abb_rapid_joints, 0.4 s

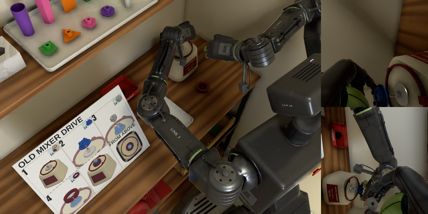R joints 122 23 -80 125 75 -101 43, 393 -52 354, 44 -47 -76, 74 67 1, 17, tips 14 30 124, 24 62 125, 6 61 125, -10 43 56, -22 42 51. L joints 83 6 -73 59 83 -47 -64, 656 -103 185, 65 -9 -76, 15 99 1, 16, tips 16 -25 124, 15 -67 125, 7 -45 63, -10 -42 56, -22 -41 51. Torso joints 435. Base. Camera -97 528 1144, 45 -32 -84, -56 -83 1
T_ROB_R: MoveAbsJ [122.5,22.8,-80.1,124.7,74.7,-100.5,43.3], vmax, fine, tool0;
T_ROB_R: g_MoveTo 16.7;
T_ROB_R: Set_thumb [14.5,30.1,124.0];
T_ROB_R: Set_index [23.5,62.1,125.3];
T_ROB_R: Set_middle [5.9,61.5,125.3];
T_ROB_R: Set_ring [-10.2,43.1,55.7];
T_ROB_R: Set_little [-22.2,41.8,51.2];
T_ROB_L: MoveAbsJ [82.9,5.7,-73.4,58.9,82.6,-47.4,-64.3], vmax, fine, tool0;
T_ROB_L: g_MoveTo 15.7;
T_ROB_L: Set_thumb [15.6,-25.2,123.9];
T_ROB_L: Set_index [14.8,-66.7,124.7];
T_ROB_L: Set_middle [6.7,-45.0,62.6];
T_ROB_L: Set_ring [-10.1,-42.4,56.0];
T_ROB_L: Set_little [-21.7,-41.4,51.1];
Set_torso [435.4];
Set_base [0.0,0.0,0.0];

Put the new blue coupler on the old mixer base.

T_ROB_R: g_MoveTo 2.1;
T_ROB_R: Set_thumb [14.5,40.1,121.0];
T_ROB_R: Set_index [22.7,55.0,123.2];
T_ROB_R: Set_middle [5.9,56.5,123.4];
T_ROB_R: Set_ring [-10.4,43.2,55.4];
T_ROB_R: Set_little [-21.4,41.3,50.8];
T_ROB_L: MoveAbsJ [82.5,5.5,-73.4,58.5,82.3,-46.8,-64.7], vmax, fine, tool0;
T_ROB_L: g_MoveTo 0.2;
T_ROB_L: Set_thumb [16.1,-40.3,120.0];
T_ROB_L: Set_index [17.3,-53.5,121.1];
T_ROB_L: Set_middle [6.7,-45.1,62.5];
T_ROB_L: Set_ring [-10.6,-42.0,56.4];
T_ROB_L: Set_little [-21.0,-40.6,51.9];
